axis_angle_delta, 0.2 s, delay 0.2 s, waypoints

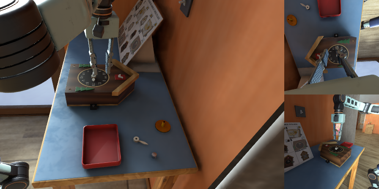R 520 182 151, 0 -1 -100, -100 -2 0, 30. Camera 426 -377 540, 32 68 -66, 94 -32 13

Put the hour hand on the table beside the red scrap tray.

position: -2.2 6.0 -2.0; rotation: 0.03 0.00 -1.00 7.2
